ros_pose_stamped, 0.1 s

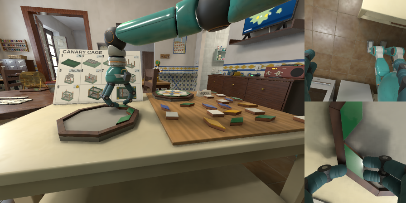R 609 -42 22, 0 1 -100, -40 92 1, 23, tips 0 -21 130, 12 19 131, -12 19 131. L 289 357 268, 0 0 -100, 0 -100 0, 126, tips 0 75 145, 12 -74 147, -12 -74 147. Base. Head -19 16. Camera 181 -30 156, 91 -31 -27, -32 -95 0
right_pose: {position: {x: 0.6092, y: -0.0420, z: 0.0221}, orientation: {x: -0.202, y: 0.979, z: 0.004, w: 0.002}}
right_gripper: {position: 0.0229}
right_thumb: {thumb_x: 0.0000, thumb_y: -0.0211, thumb_z: 0.1296}
right_index: {index_x: 0.0115, index_y: 0.0189, index_z: 0.1307}
right_middle: {middle_x: -0.0115, middle_y: 0.0189, middle_z: 0.1305}
left_pose: {position: {x: 0.2893, y: 0.3566, z: 0.2682}, orientation: {x: 1.000, y: 0.000, z: -0.002, w: 0.002}}
left_gripper: {position: 0.1261}
left_thumb: {thumb_x: 0.0000, thumb_y: 0.0751, thumb_z: 0.1454}
left_index: {index_x: 0.0115, index_y: -0.0740, index_z: 0.1466}
left_middle: {middle_x: -0.0115, middle_y: -0.0740, middle_z: 0.1466}
base: {forward: 0.0000, left: 0.0000, turn_left: 0.000}
head: {pan: -0.325, tilt: 0.278}

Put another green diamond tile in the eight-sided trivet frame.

right_pose: {position: {x: 0.6093, y: -0.0420, z: 0.0221}, orientation: {x: -0.202, y: 0.979, z: 0.004, w: 0.002}}
right_gripper: {position: 0.0265}
right_thumb: {thumb_x: 0.0000, thumb_y: -0.0228, thumb_z: 0.1298}
right_index: {index_x: 0.0115, index_y: 0.0207, index_z: 0.1307}
right_middle: {middle_x: -0.0115, middle_y: 0.0207, middle_z: 0.1305}
base: {forward: 0.0001, left: 0.0000, turn_left: 0.000}
head: {pan: -0.323, tilt: 0.278}
